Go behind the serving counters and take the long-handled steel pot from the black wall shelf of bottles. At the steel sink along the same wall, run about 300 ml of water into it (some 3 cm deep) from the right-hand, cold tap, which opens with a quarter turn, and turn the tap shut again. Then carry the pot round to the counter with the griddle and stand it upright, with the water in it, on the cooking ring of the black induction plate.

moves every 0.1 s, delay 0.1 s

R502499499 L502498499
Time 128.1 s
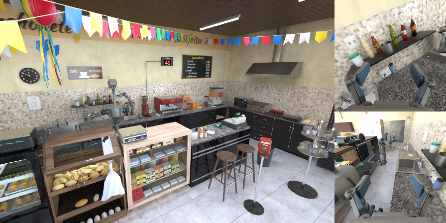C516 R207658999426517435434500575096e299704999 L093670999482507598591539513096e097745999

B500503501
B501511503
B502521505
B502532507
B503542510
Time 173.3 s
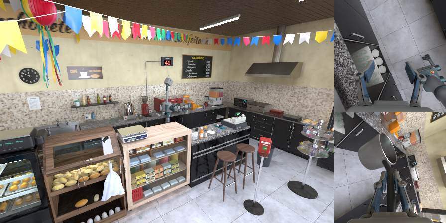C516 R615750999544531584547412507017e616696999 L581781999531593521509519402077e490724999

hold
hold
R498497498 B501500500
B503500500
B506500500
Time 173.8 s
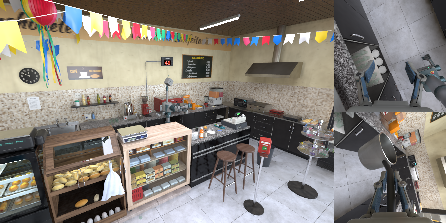C516 R616750999544531584547412507017e617696999 L582781999531593521509519402077e491724999

B509500500
B513500500
B517500500
B521500500
B524501501
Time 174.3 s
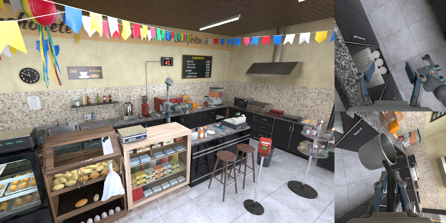C516 R622750999544531584547412507017e624696999 L587781999531593521509519402077e498724999

B527501501
B530500500
B534500500
B538501500
B540501501
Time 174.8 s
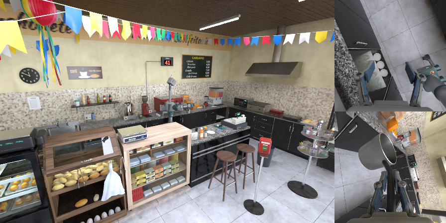C516 R633750999544531584547412507017e635696999 L599781999531593521509519402077e508724999

B543500501
B546500500
B549501500
B552501501
B555501501
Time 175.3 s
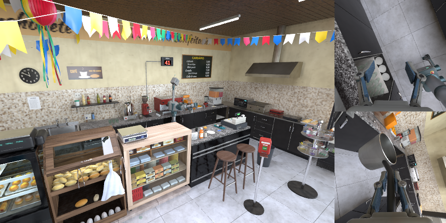C516 R654750999544531584547412508017e655696999 L620781999531593521509519402077e528724999

B557501501
B559501501
B562501500
B564501500
B566501501
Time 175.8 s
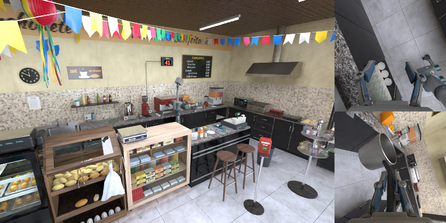C516 R680750999543531585547412508017e682696999 L646781999531593521509519402077e555724999

B567500501
B570501501
B571501501
B572501501
B574501501
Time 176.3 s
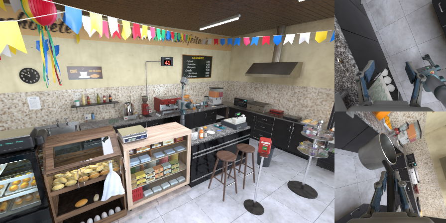C516 R712750999543531585547412508017e713696999 L677781999531593521510519402077e585724999

B574501501
B576501501
B576501501
B577501500
B578501500
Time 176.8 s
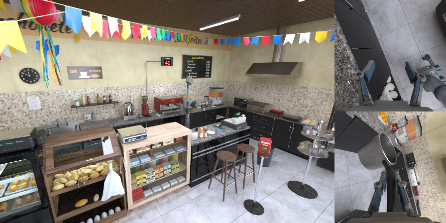C516 R749751999543531585547412508017e755696999 L714781999531593521510519402077e626724999

B577501501
B577501501
B578501501
B577501501
B576501501
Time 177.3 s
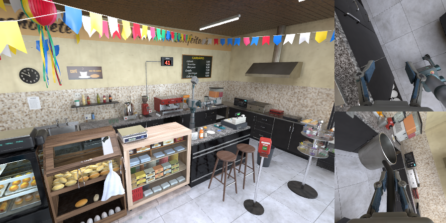C516 R781750999543531585547412508017e784696999 L746781999531593521510519402077e655724999

B576501501
B575501501
B574501501
B573501501
B572501501
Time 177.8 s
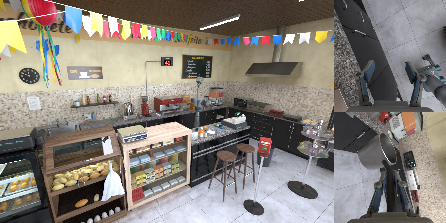C516 R816751999542531585547412508017e819696999 L780781999531593521511519402077e689724999

B571501501
B569501500
B567501500
B565501501
B563501501
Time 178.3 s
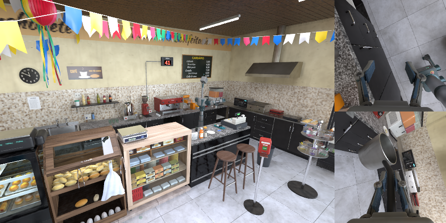C516 R848751999542531585547412508017e851696999 L812781999531593521511519402077e720724999

B562501501
B559501501
B556501501
B554501500
B551500500
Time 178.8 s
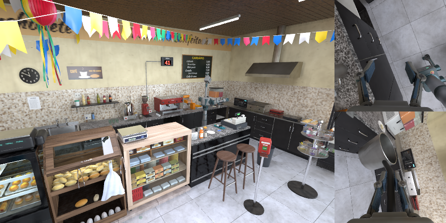C516 R875751999542531585547412509017e878696999 L839781999531593521511519402077e747724999

B549500501
R499497498 B545501501
B542501500
B539500500
B536500501
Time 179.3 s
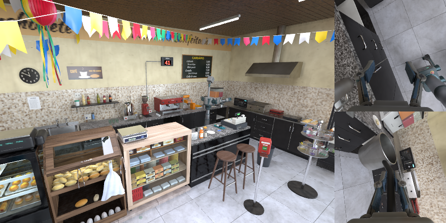C516 R897751999542531585547412509017e900696999 L861781999531593521511519402077e769724999

B533501501
B530501500
B526500500
B523500500
B520500500
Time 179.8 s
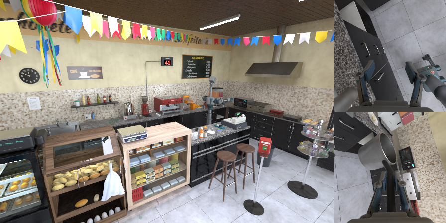C516 R911751999542531586547412509017e915696999 L875781999531593521511519402077e783724999

B516500500
B512500500
B509500500
B505500500
B502500500
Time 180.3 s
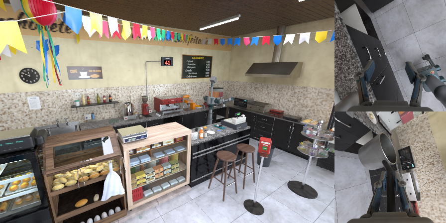C516 R918751999542531586547412509017e922696999 L882781999531593521511519402077e790724999

B504499500
B511496500
B518493500
B525490500
B531487500
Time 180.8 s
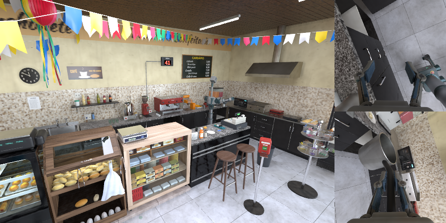C516 R921750999542531586547412509017e927696999 L885781999531593521512519402077e795724999

B538484500
B544482500
B549481500
B554479500
B558478500
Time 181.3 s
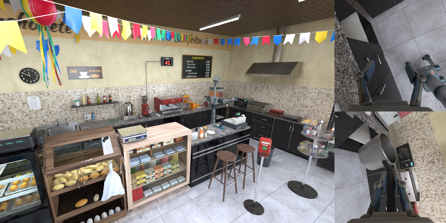C516 R945750999542531586547412509017e949696999 L909781999531593522511519402077e818724999

B561476500
B564475500
B566474501
B567473500
B568473500
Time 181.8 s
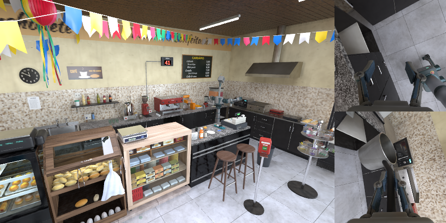C516 R980751999542531586547412509017e984696999 L944781999531593521511519402077e852724999

B568473500
B567474500
B566474500
B562476500
B559477500
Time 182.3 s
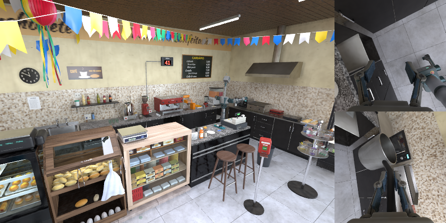C516 R999751999542531586547412509017e999696999 L982781999531593521511519402077e890724999

B555478500
B551479500
B546482500
B540484500
B534486500
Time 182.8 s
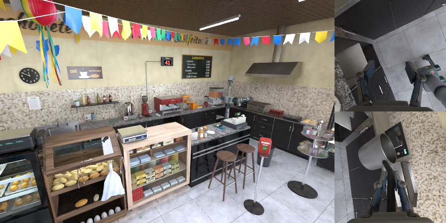C516 R999751999541531586547412509017e999696999 L999781999530593522511519402077e925724999

B528489500
B522492500
B514494500
B507497500
B503498500
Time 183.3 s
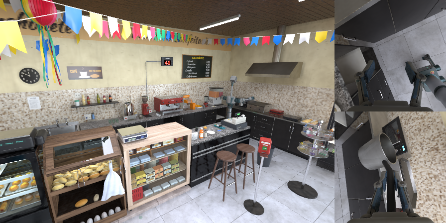C516 R999751999541531586547412509017e999696999 L999781999530593522511519402077e935723999

B502496500
B503491500
B505486500
B507481500
B509476500
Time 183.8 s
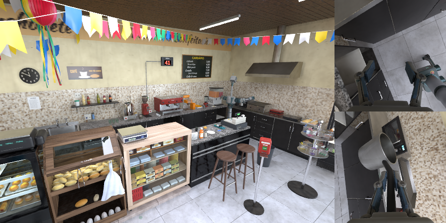C516 R999750999542531585547412509017e999696999 L999781999531593521512518402077e939724999

B511472500
B512468500
B514465500
B516461500
B517457500
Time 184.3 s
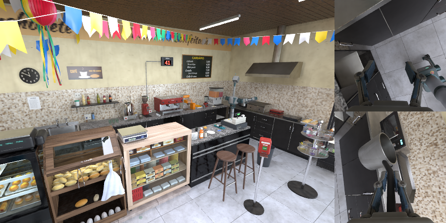C516 R999751999542531586547412509017e999696999 L999781999531593522511519402077e957724999

B519453500
B521449500
B522446500
B522443500
B523441500
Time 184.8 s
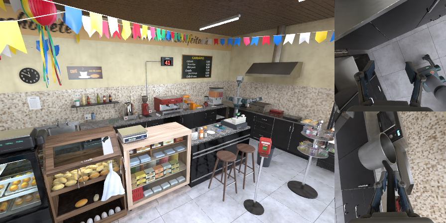C516 R999751999542531586547412509017e999696999 L999781999531593521511519402077e981724999

B524438500
B525436500
B526435500
B527433500
B528431500
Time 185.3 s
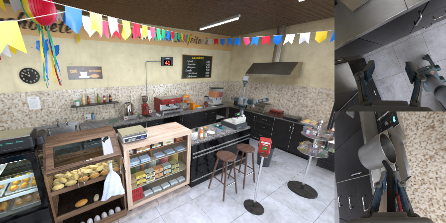C516 R999751999542531586547412509017e999696999 L999781999531593521511519402077e999724999

B528430500
B528430500
B528429500
B528430500
B528430500
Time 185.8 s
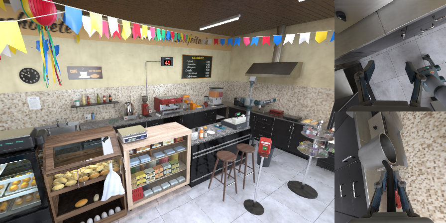C516 R999751999542531586547412509017e999696999 L999781999531593521511519402077e999724999

B527431500
B527431500
B527432500
B526434501
B525436500
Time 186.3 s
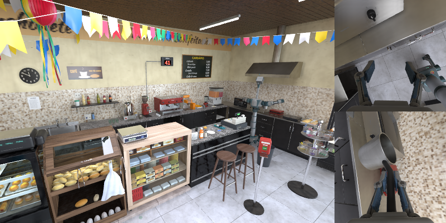C516 R999751999542531586547412509017e999696999 L999781999531593521512519402077e999724999

B525438500
B524441500
B523443500
B522445500
B520449500
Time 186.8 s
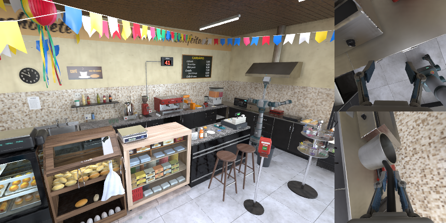C516 R999751999541531586547412509017e999696999 L999781999531593522512519402077e999724999

B519452500
B517456500
B516460500
B514464500
B513468500
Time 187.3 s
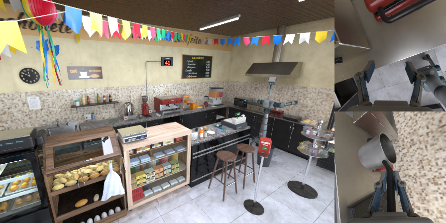C516 R999751999541531586547412509017e999696999 L999781999530593522512519403077e999724999

B511472500
B509476500
B508480500
B506485500
B504490500
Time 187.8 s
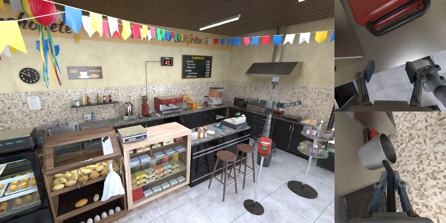C516 R999751999541531586547412509017e999696999 L999781999530593522512519403077e999724999

hold
hold
hold
hold
hold
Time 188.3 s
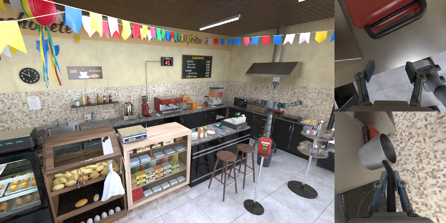C516 R999751999541531586547412509017e999696999 L999781999531593522512519402077e999724999

hold
hold
hold
hold
hold
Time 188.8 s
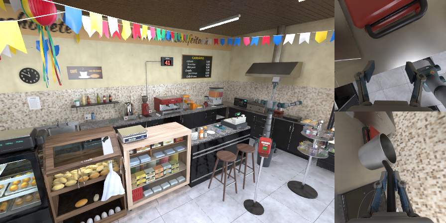C516 R999751999541531586547412509017e999696999 L999781999531593521512519402077e999724999

hold
R504500493502501500500e500509493
R510503487502503500500e500517483
R516506480503505500500e499521476
R520508475503505500500e496518474
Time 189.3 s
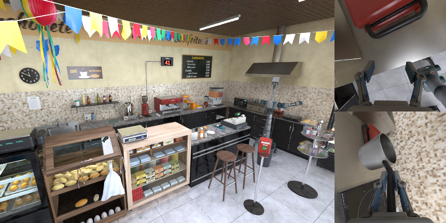C516 R999752999544531584548412508017e999701999 L999781999531593521512519402077e999724999

R524509471503506500500e494518468
R526510469502507499500e491525467
R527510468502508499500e490522468
R527511468502508500500e489517470
R527509469503507499500e488516474
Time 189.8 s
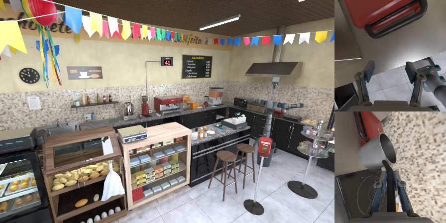C516 R999759999554530579548412501017e999710999 L999781999531593522512519402077e999723999

R526511469502507499500e487519475
R526510470502508499500e488517477
R526510470502508500500e489511481
R526511471503507500500e489508485
R525514471502506499500e491508488
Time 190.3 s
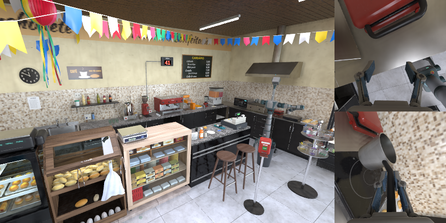C516 R999766999562529572548412494017e999716999 L999781999531593522512519402077e999724999

R521518476502504499500e494509492
R517519481e497509497
R513517486501502499500e500507500
R508513490e501507502
R505509494
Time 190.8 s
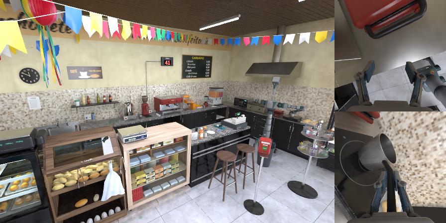C516 R999776999567528569547412490017e999720999 L999781999531593522512519402077e999724999

R503505495
R501502497
hold
hold
hold
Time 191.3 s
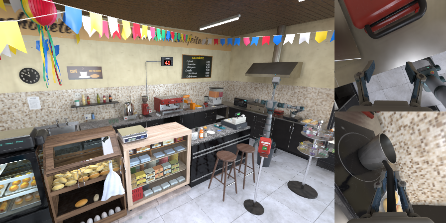C516 R999781999567529568547412490017e999721999 L999781999531593522512519402077e999724999

R497496500502499499500
hold
R498497501
R497497503
R496498504
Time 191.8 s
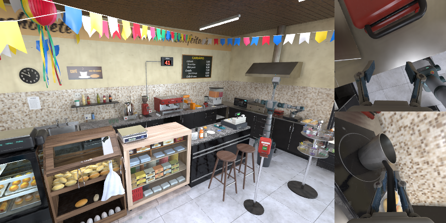C516 R999781999567529569547412491017e999722999 L999781999531593522512519402077e999724999

R496498504
R497499502
R498500501
R498501500
R498502500
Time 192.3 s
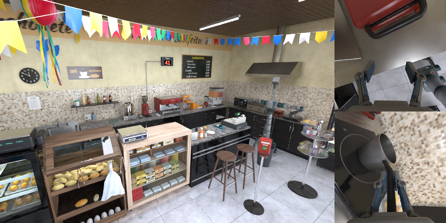C516 R999782999567528569547412490017e999722999 L999781999531593522512519402077e999724999

R498497500501500499500
hold
hold
hold
hold
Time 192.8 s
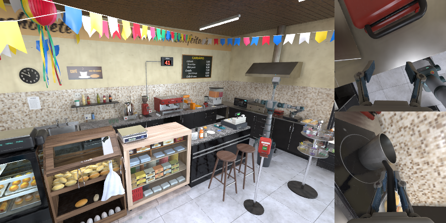C516 R999782999567528569547412490017e999722999 L999781999531593522512519402077e999724999

hold
R499498500499500501540
R499498500499500501540
R498498500500500500540
R498499500500500499536
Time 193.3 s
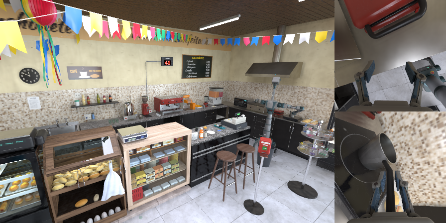C516 R999782999567529568548413491031e999722999 L999781999531593522512519402077e999724999

hold
hold
hold
hold
R498498499
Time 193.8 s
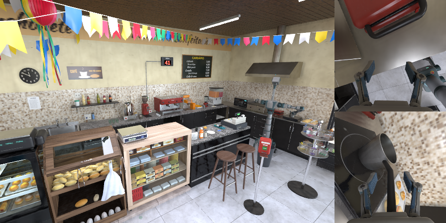C516 R999782999567529568547412491067e999722999 L999781999531593522512519402077e999724999

R494496492
R489494484
R482492473
R477490464
R475485459
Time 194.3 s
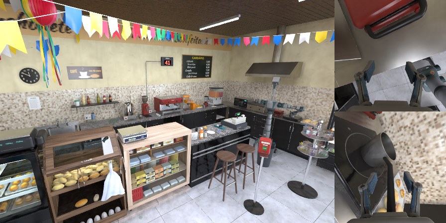C516 R999780999567529568547412491067e999722999 L999781999531593521511519402077e999724999

R474481459
R476477463
R479476468
R484480476
R489485484
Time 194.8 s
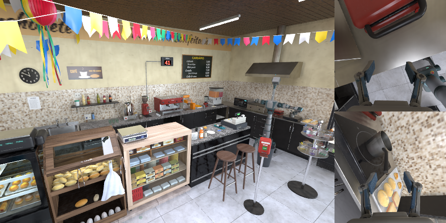C516 R999770999567529568547412491067e999719999 L999781999531593522512519402077e999724999

R494491493
hold
R499499500
hold
hold
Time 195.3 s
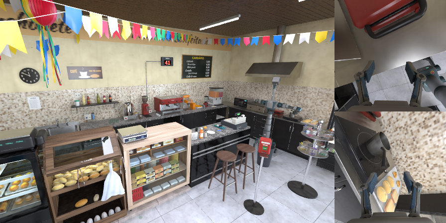C516 R999768999567529568547412491067e999718999 L999781999531593522512519402077e999724999

hold
hold
hold
R499499501
hold
